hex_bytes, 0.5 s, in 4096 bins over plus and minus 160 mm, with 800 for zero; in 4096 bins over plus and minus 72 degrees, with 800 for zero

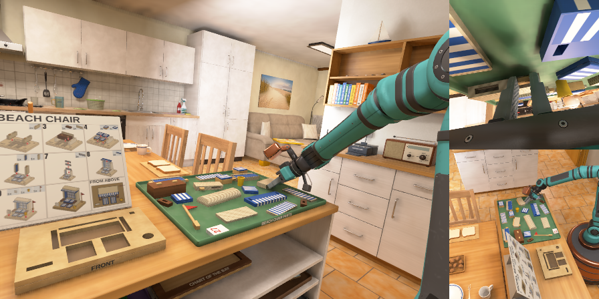R 226 306 949, -53 71 47, -67 0 -74, 17. Base. Camera 1136, 2 18 98, 100 -9 0

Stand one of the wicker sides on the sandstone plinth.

5F6D0B6698A891363FFFF800800800
